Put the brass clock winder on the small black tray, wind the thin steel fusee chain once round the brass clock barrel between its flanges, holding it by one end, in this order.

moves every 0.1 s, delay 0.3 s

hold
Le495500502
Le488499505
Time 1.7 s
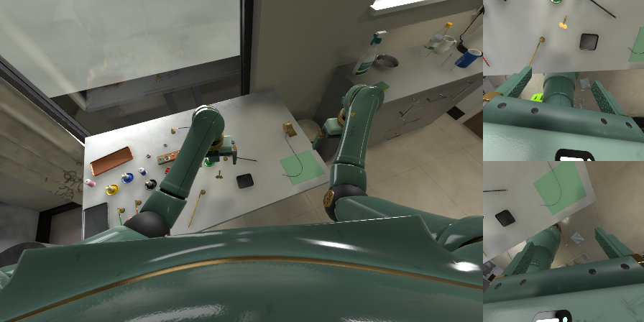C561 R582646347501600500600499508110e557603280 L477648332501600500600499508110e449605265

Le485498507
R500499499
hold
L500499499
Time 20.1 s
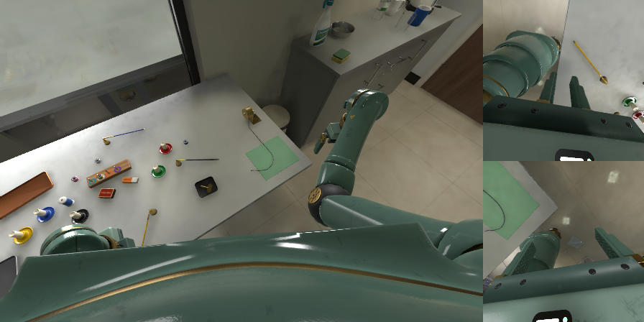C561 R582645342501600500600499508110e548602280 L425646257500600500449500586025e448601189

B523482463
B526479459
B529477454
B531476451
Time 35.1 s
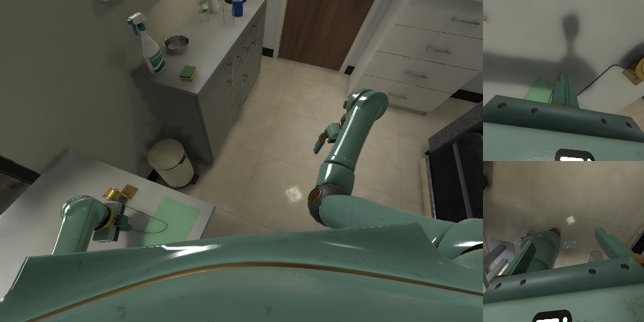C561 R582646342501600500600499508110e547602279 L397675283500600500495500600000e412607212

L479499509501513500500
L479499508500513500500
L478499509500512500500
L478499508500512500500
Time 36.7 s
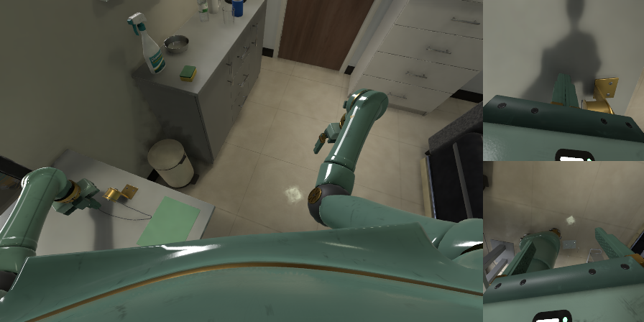C561 R582646342501600500600499508110e547602279 L364674303500600500565500576000e391597238

L504496521500510500500
L503496519500509500500
L502497515501508500500
L502498509
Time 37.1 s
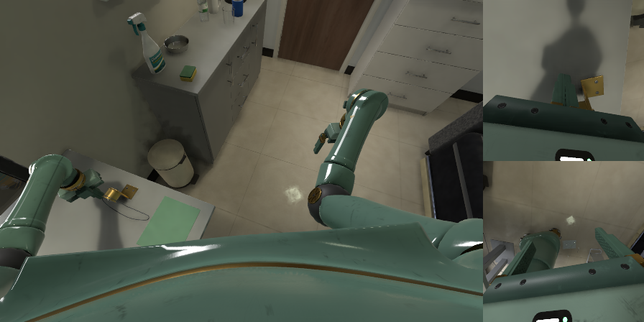C561 R582646342501600500600499508110e547602279 L366673312500600500577500564000e392596247

L501499503500501500500
hold
hold
L500492500500504500500
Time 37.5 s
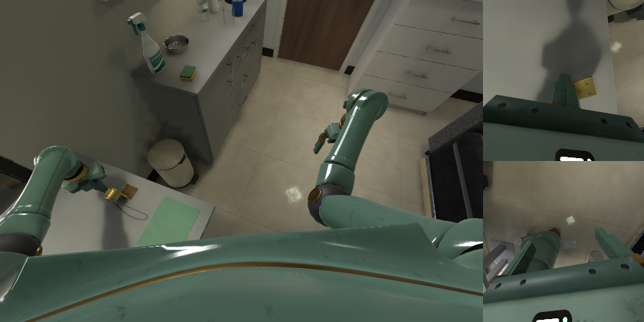C561 R582646342501600500600499508110e547602279 L367672317500600500583500556000e393595253

L501484500500508500500
L501478500500512500500
L501474500500514500500
L501472501500515500500
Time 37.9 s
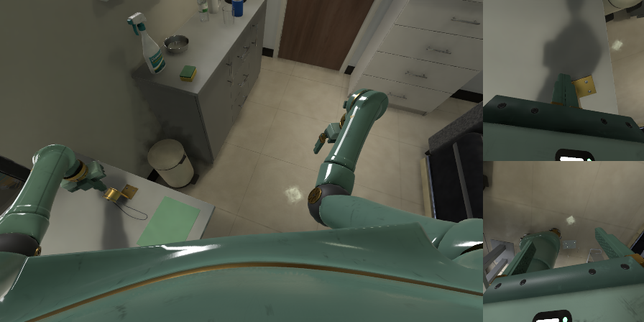C561 R582646342501600500600499508110e547602279 L367669317500600500585500553000e393595253

L501472501500515500500
L501471501500514499500
L501471501500514499500
L501472501499515500500
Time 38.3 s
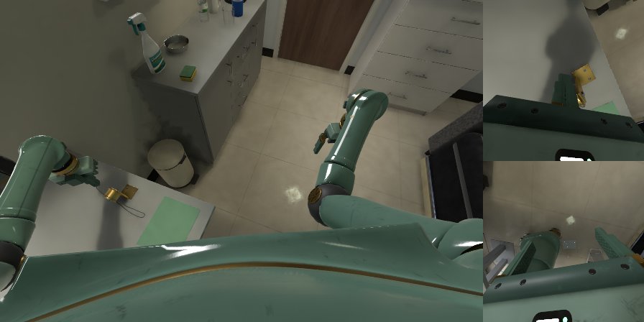C561 R582646342501600500600499508110e547602279 L367658318499600500594500534000e389593249

L501472501499515500500
L502472501500515499500
L503471501500514499500
L506469499500515500500
